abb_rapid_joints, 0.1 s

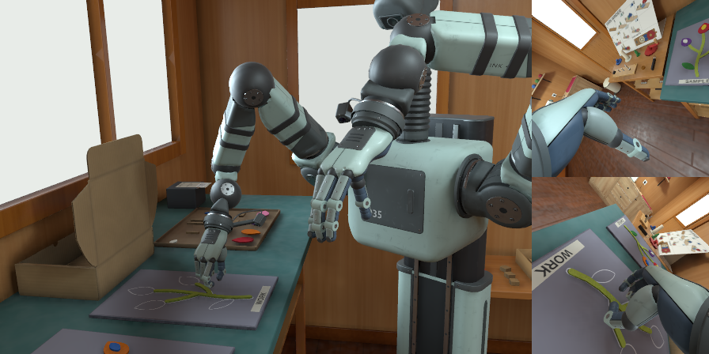R joints 136 -2 -49 140 -66 13 -61, 380 -269 33, 2 1 -100, 91 42 2, 14, tips 14 20 91, 14 56 92, 6 37 59, -8 34 52. L joints 153 30 59 100 70 -19 -23, 504 166 291, 0 0 -100, -100 0 0, 81, tips 13 10 103, 18 -89 104, 3 -89 105, -11 -90 102. Torso joints 679. Base. Camera 971 526 475, -67 -71 -21, -72 69 -3
T_ROB_R: MoveAbsJ [135.6,-2.3,-48.6,140.5,-65.9,13.2,-60.9], vmax, fine, tool0;
T_ROB_R: g_MoveTo 13.5;
T_ROB_R: Set_thumb [13.9,20.4,90.7];
T_ROB_R: Set_index [14.3,56.1,91.6];
T_ROB_R: Set_middle [5.7,37.0,59.1];
T_ROB_R: Set_ring [-8.5,34.3,52.4];
T_ROB_L: MoveAbsJ [153.2,30.3,59.3,100.3,69.6,-19.0,-22.7], vmax, fine, tool0;
T_ROB_L: g_MoveTo 80.6;
T_ROB_L: Set_thumb [12.6,10.3,103.3];
T_ROB_L: Set_index [17.7,-89.0,104.3];
T_ROB_L: Set_middle [3.4,-89.5,105.3];
T_ROB_L: Set_ring [-10.6,-90.1,102.1];
Set_torso [679.2];
Set_base [0.0,0.0,0.0];

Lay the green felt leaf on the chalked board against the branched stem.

T_ROB_R: MoveAbsJ [138.0,1.6,-55.2,139.2,-66.5,6.8,-62.4], vmax, fine, tool0;
T_ROB_R: g_MoveTo 23.8;
T_ROB_R: Set_thumb [13.1,13.7,90.1];
T_ROB_R: Set_index [13.8,63.5,91.5];
T_ROB_R: Set_middle [5.7,36.7,61.7];
T_ROB_R: Set_ring [-8.5,34.2,54.1];
T_ROB_L: MoveAbsJ [153.1,30.4,59.3,100.4,69.5,-18.9,-22.6], vmax, fine, tool0;
Set_torso [680.2];
Set_base [0.1,0.1,0.0];
